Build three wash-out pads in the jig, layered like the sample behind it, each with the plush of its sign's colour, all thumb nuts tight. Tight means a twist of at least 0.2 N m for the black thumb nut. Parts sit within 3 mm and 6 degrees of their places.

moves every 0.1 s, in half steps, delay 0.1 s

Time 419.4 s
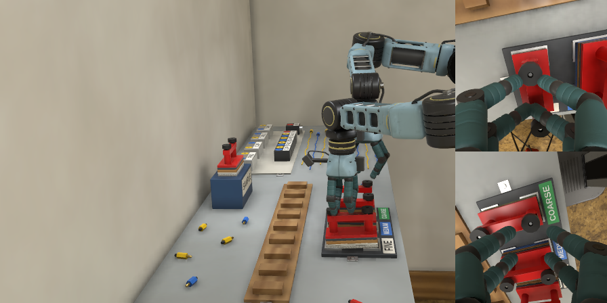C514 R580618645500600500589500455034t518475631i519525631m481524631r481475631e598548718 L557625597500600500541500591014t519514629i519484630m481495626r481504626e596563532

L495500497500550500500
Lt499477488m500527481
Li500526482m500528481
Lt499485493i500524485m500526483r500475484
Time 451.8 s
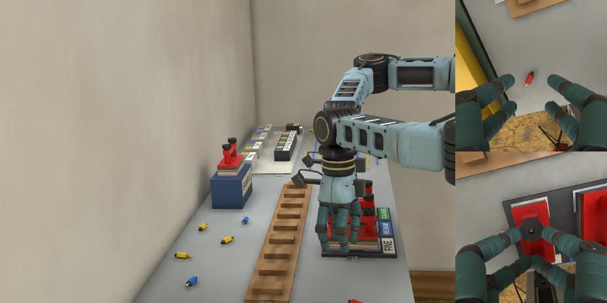C514 R557626597501600500539500592018t517483629i519518630m481505626r481495626e590558665 L545618532500600500547500588036t519526631i519473631m481474631r481525631e584561466

hold
hold
Rt501513495i500478491m500487493r500513493
Rt500499500i500501500m500499500r500499500
Rt500498500i500502500m500502500r500498500
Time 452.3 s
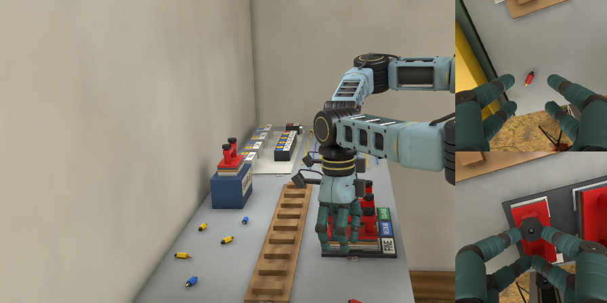C514 R557626597500600500540500591019t517483629i519518630m481505626r481495626e590558665 L545618532500600500547500588036t519526631i519473631m481474631r481525631e584561466

Rt500496500i500504500m500504500r500496500
Rt500497500m500504500r500497500
hold
hold
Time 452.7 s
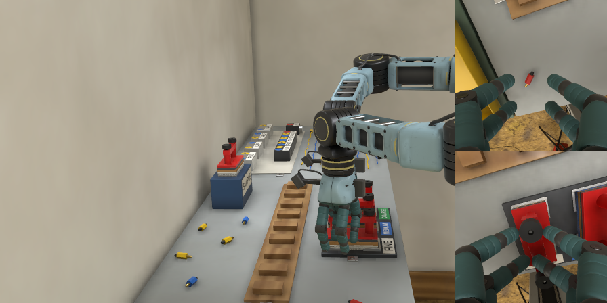C514 R557626597500600500541500591027t517479629i519522631m481509626r481491626e590558665 L545618532500600500547500588036t519526631i519473631m481474631r481525631e584561466

Rm500503501r500498501
Rt501499501i500501500m500509503r500491503
Rt501498501i500502500m500511503r500489503
Rm500511503r500489503
Rm500508502r500492502
